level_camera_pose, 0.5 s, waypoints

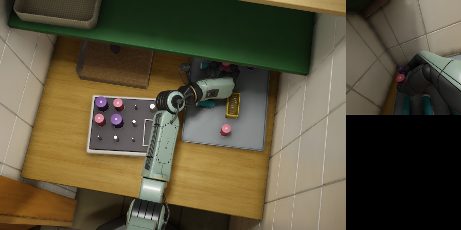R 175 1329 528, 27 51 82, 95 0 -31, 12, tips 20 33 148, 21 75 150, 8 53 82, -13 49 73. Base. Camera 2273, 0 97 26, 100 0 0
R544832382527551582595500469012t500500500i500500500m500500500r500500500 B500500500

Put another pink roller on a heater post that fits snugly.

R521824366516550585598499482000t502518495i502484495m500501494r500502495
